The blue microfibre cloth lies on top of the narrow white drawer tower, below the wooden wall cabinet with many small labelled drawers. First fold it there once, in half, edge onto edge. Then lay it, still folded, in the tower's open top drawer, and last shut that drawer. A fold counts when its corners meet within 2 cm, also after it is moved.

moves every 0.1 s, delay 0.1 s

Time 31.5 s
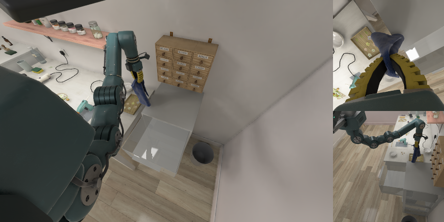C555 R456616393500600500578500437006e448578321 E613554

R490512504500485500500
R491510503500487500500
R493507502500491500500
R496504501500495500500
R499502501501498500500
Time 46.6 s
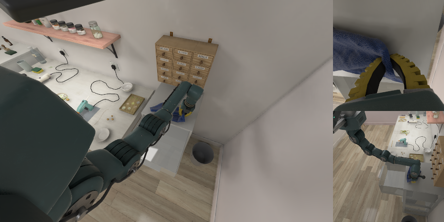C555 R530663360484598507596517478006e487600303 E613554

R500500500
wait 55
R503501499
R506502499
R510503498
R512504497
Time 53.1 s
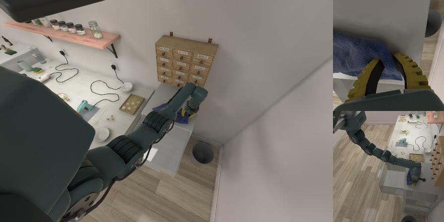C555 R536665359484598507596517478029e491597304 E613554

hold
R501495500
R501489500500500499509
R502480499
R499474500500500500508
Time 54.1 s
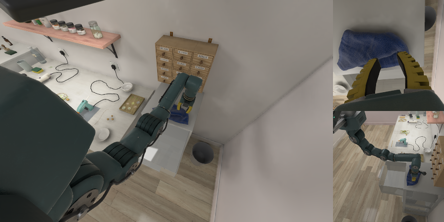C555 R527649362491599505592510462041e484599303 E613554

R461487512496517495500
R462490514496517496500
R462493514497517497500
R461496515498517498500
R460501515499517499500
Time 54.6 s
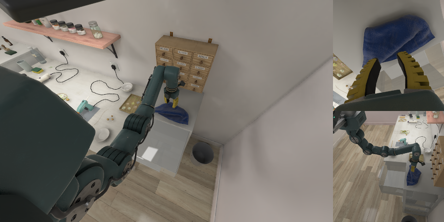C555 R504643370501600500573500432041e469600305 E613554

R461504516500518500500
R462506516501518501500
R467506514501515501500
R473504511500512501500
R481503508500509500500
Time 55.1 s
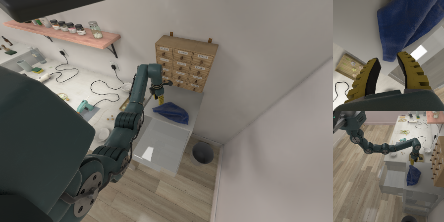C555 R486646377500600500552500415041e462600307 E613554

R488502505500505500500
hold
hold
hold
R500500500500501500500
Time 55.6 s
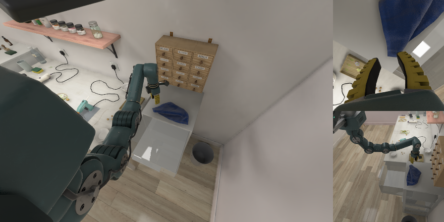C555 R482646379500600500547500411041e460600309 E613554

hold
hold
R504503501501500500500
R509506503501500499496
R516511507501502497500
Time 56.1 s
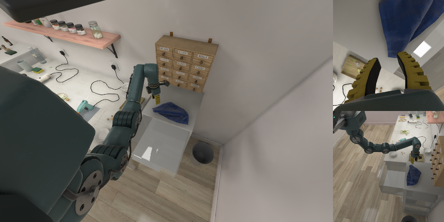C555 R483648380501600500546500411040e460600309 E613554

R523515511502503495493
R532520514503503493500
R537524515504504492496
R536525515504504493500
R531525513504503494500
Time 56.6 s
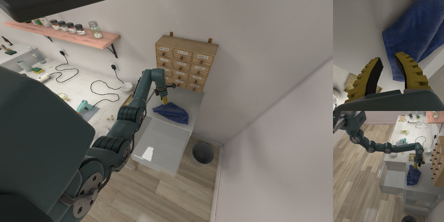C555 R500659387512599504539499408031e465596315 E613554

R520523509503502495500
R510520504
R504515502
R502510502
R500506501
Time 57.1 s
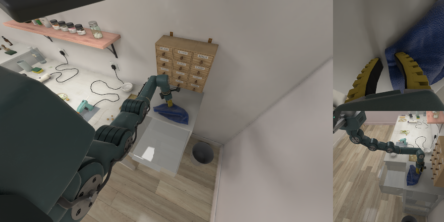C555 R506668389517598506538500407031e468594319 E613554

hold
hold
R499505498500500501475
hold
hold
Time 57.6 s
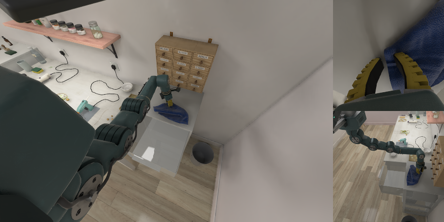C555 R506668390517598506538500407016e468593319 E613554

hold
hold
hold
R499501499501500501497
R500497498502500501500
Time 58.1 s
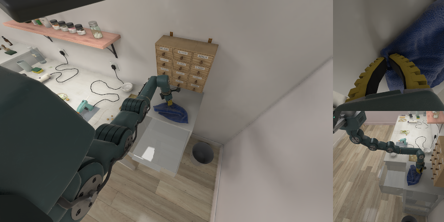C555 R506668390516598507538501407004e468593319 E613554

R501490496505501503500
R502481495508502505505
R504476493510503505500
R504475491510503506500
R504476486510503506500
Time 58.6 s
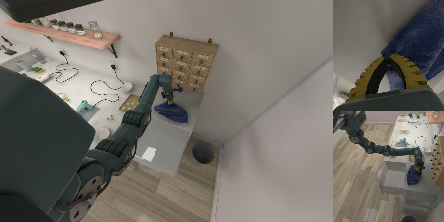C555 R507658386509597521533517407003e469603307 E613554

R505478483510505504500
R505482480509506503500
R505484478508506503500
R505487477507506503500
R504491476505504502500
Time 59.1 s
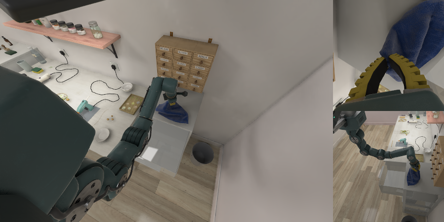C555 R510648375506593537523535409003e468611292 E613554

R504495476503502502500
R504500477501501501500
R503503480
R501503486
R501501492
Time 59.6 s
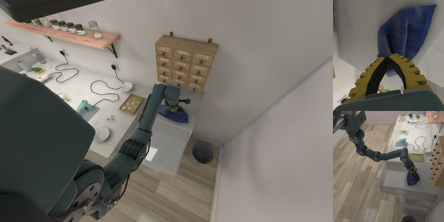C555 R511648364506592539520537409003e467615282 E613554

hold
hold
hold
hold
R502498501499502501500
R504495501497505502500
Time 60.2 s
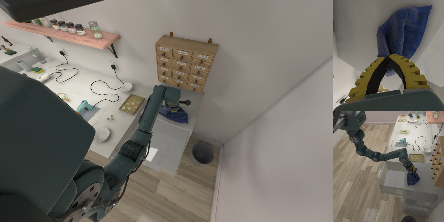C555 R512648363506592539520537409003e467615282 E613554

R508490503493508503500
R510487504491511504500
R512484505490513504500
R512484504490513504500
R511484505490513504500
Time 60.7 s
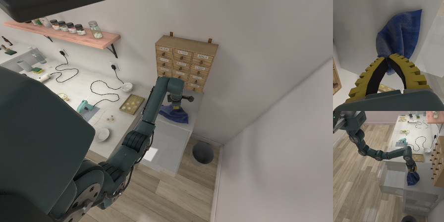C555 R517641365505597524500524403003e473606294 E613554

R510485504490512504500
R508488502493509503500
R505492501495506502500
R502497500
hold
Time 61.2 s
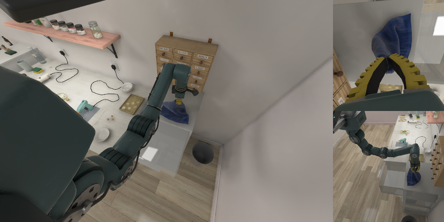C555 R521635366503599511483511402003e477599302 E613554

hold
R500500500
hold
hold
hold
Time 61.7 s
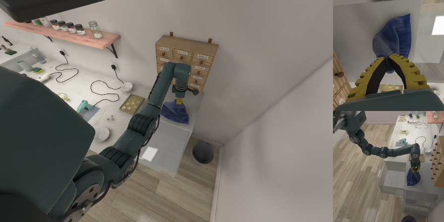C555 R521635367503599510482510402003e477598303 E613554

hold
hold
hold
hold
hold
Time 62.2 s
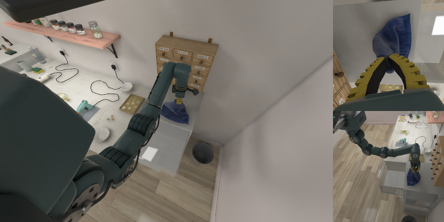C555 R521635367503599510482511402003e477598303 E613554

hold
R502499505501502500500
R503498510502504499500
R506496517504505498500
R508496523506506498500
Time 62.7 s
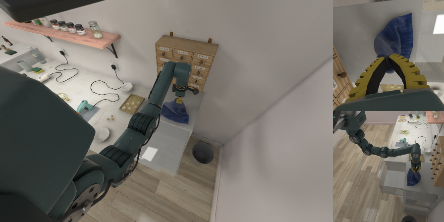C555 R522634370504599512479513403003e478596305 E613554

R509498526506506498500
R508502526505506498500
R508507524
R507510521
R506509516
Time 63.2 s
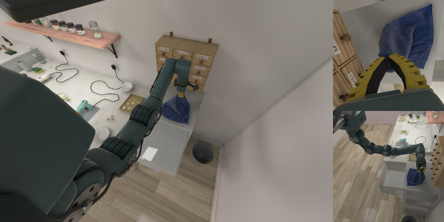C555 R526635382508598519471520407003e479591310 E613554

R503507510
R502504505
hold
hold
hold
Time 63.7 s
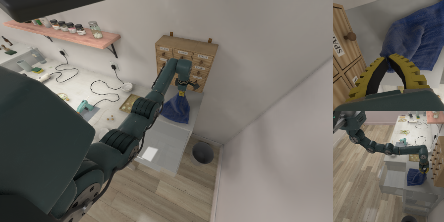C555 R528638387508598519471520407003e481588314 E613554

hold
hold
hold
hold
hold
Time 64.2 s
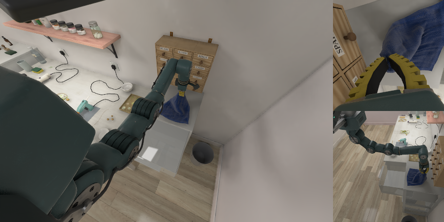C555 R528638386508598519471521407003e481588314 E613554

hold
hold
hold
hold
hold
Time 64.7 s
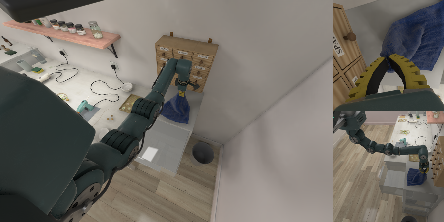C555 R528638386508598519471521407003e481588314 E613554

hold
hold
hold
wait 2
R501502504504501499500
R503504508508501497500
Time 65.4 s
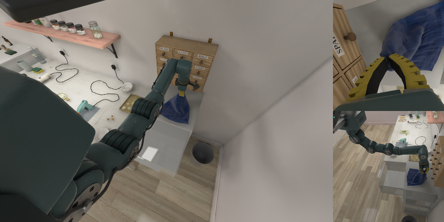C555 R528638387508598520471521407003e481589314 E613554

R505507511512501495500
R505507512515502494500
R501505504512502496500
R496500493508502498500
R493495483
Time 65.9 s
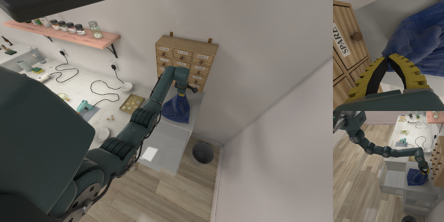C555 R530641391516591538470541414003e478598308 E613554

R490495476
R489495475499500501500
R489497474498501501500
R489501473499501501500
R489505473500501501500
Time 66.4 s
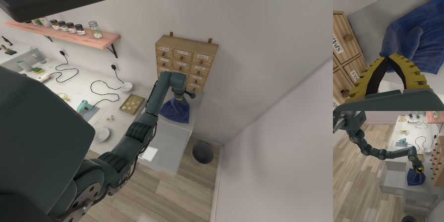C555 R524639378517590540469544416003e472608294 E613554

R490509473501501500500
R491512474502502500500
R492515475502502500500
R493516477502501500500
R494516480
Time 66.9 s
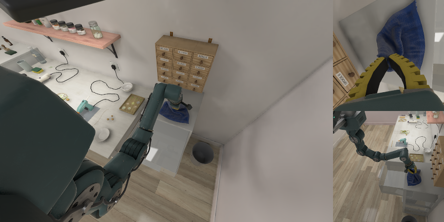C555 R519644363518589543467546418003e466617279 E613554

R496516482
R498516486
R498517487500500500500
R499514490
R500511493
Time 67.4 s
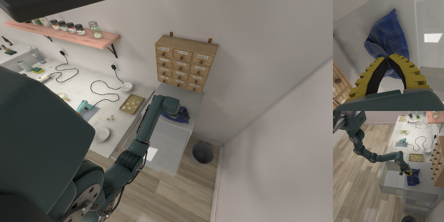C555 R517653355518588543466547418003e463621271 E613554

R500505497
R500502498
hold
hold
R499504498501500500500
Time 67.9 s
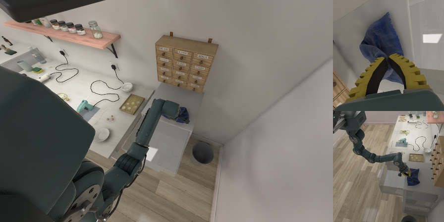C555 R517655353518588543466547418003e463621270 E613554

R499509496502500499500
R498513493503500499500
R498514493504500498500
R498513493503500498500
R498511495502500499525
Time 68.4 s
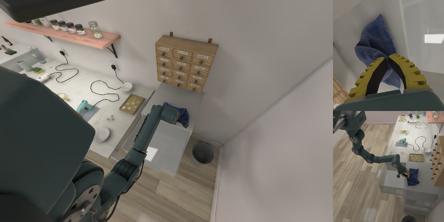C555 R516662350520586548468552421003e460624263 E613554

R499505498
R500501499501500500500
R500500500
hold
hold
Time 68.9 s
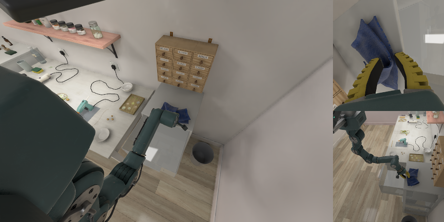C555 R516663349520585549468553422029e459624262 E613554

hold
R499496498
R498491495500500500504
R496483493
R495477493
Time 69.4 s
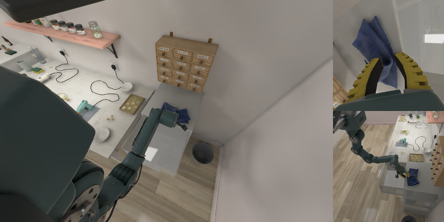C555 R515659347520585549468553422034e458624260 E613554

R496479499496495500500
R498485506493490500500
R499487513491487500500
R499489515490486499500
R499487518490485499500
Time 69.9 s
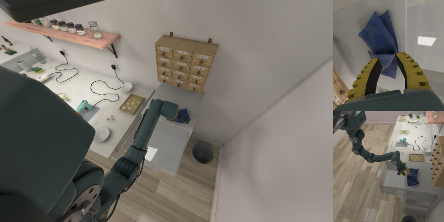C555 R513651350514589542481544413034e461621267 E613554

R499487518490485500497
R499487518490486500500
R499488518490486500500
R499488518490485500500
R499487518490485499500
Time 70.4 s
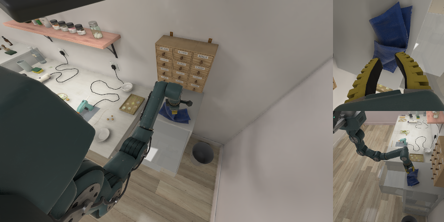C555 R513644360505596528507527404032e468613284 E613554

R499487518490486499500
R499487518490486500497
R499488518490486500500
R499488517491486499500
R499489514492488499500
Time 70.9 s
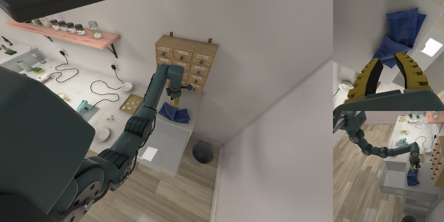C555 R512638370500600509533509406030e473601302 E613554

R499491511494490500500
R500494508496493500500
R500497505497496500500
hold
R500499501
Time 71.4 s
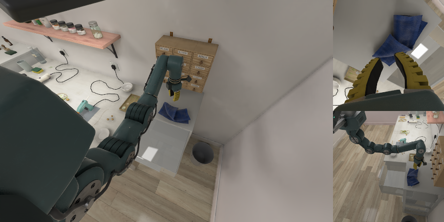C555 R512634375500600500546500411030e475591312 E613554

hold
R500500500
hold
R500501500500498500500
R501501501500496499500
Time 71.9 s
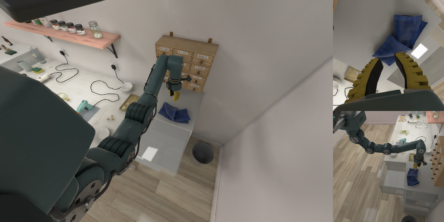C555 R512634375500600500546500411030e475591312 E613554

R502503500500493499500
R502504500500489500500
R502506500500485500500
R502506501501482499500
R502507500500482499500
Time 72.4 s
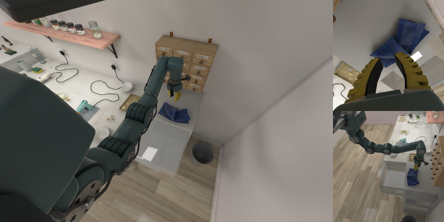C555 R513636375501600500563500423030e475591312 E613554

R503507500500482499500
R504506501501481499500
R503507500500481499500
R503506500500482499500
R502506501500482499500
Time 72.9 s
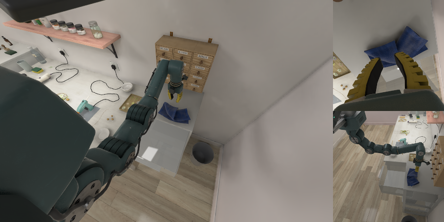C555 R515640375502600501588498453030e475593311 E613554

R503507500500482499500
R503507501500482499500
R503507501501481499500
R502506500501481499500
R502506500500482500500
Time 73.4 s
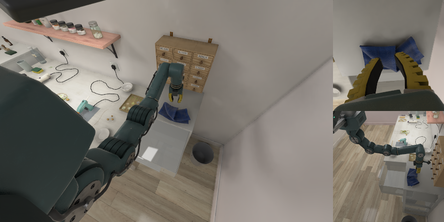C555 R516644375503600503599497486030e475595310 E613554

R503506501500482499500
R503507501500482499500
R502508499500481499500
R502507500500481499500
R502506501500482499500
